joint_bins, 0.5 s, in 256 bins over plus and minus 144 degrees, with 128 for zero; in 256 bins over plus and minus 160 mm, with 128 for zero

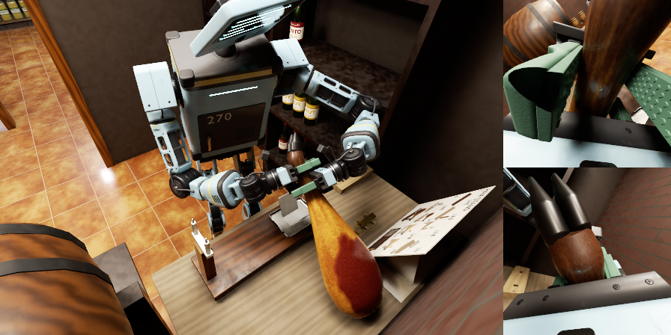R joints 43 -1 -37 96 -79 41 -111, 434 157 354, 8 95 30, 69 -27 68, 42. L joints 81 49 -74 99 -42 47 -116, 471 76 286, -3 -95 -32, -70 25 -67, 66. Torso joints 488. Base. Camera 945 -250 942, -66 26 -70, 35 94 1

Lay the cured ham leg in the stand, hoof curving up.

128 128 128 128 128 128 128 75 129 128 127 128 129 127 127 15 128 128 128 128
